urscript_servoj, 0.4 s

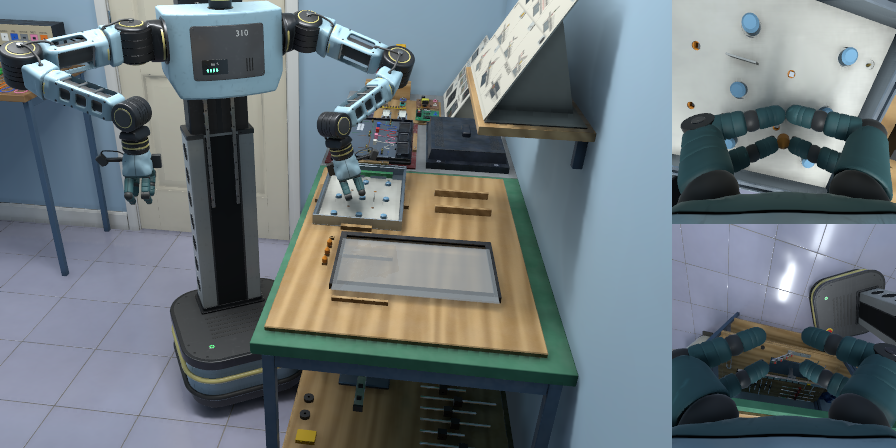R joints 84 76 -101 125 -102 77 65, 372 -290 111, -1 -1 -100, -97 26 0, 28, tips 19 -22 109, 19 22 109, -19 23 109, -19 -23 109. L joints 65 54 -93 114 -125 87 51, 408 253 43, 8 27 -96, 97 -25 1, 0, tips 19 9 106, 19 -7 104, -19 -12 108, -19 11 108. Torso joints 734. Base. Camera 1775 -388 777, -81 35 -47, 38 92 2
servoj([1.4634, 1.3287, -1.7689, 2.1797, -1.7733, 1.3522, 1.1375]) # right
rq_move(190) # right
set_thumb([0.019, -0.022, 0.109]) # right
set_index([0.019, 0.022, 0.109]) # right
set_middle([-0.019, 0.023, 0.109]) # right
set_ring([-0.019, -0.023, 0.109]) # right
servoj([1.1375, 0.9484, -1.6255, 1.9926, -2.1732, 1.5215, 0.8834]) # left
rq_move(255) # left
set_thumb([0.019, 0.009, 0.106]) # left
set_index([0.019, -0.007, 0.104]) # left
set_middle([-0.019, -0.012, 0.108]) # left
set_ring([-0.019, 0.011, 0.108]) # left
set_torso([0.734])
set_base([0.000, 0.000, 0.0000])

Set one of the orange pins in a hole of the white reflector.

servoj([1.4635, 1.3286, -1.7691, 2.1816, -1.7756, 1.3525, 1.1399]) # right
servoj([1.1168, 0.9660, -1.6410, 2.0018, -2.1992, 1.4974, 0.8770]) # left
rq_move(254) # left
set_middle([-0.019, -0.006, 0.104]) # left
set_ring([-0.019, 0.006, 0.104]) # left
set_base([0.000, 0.000, 0.0003])
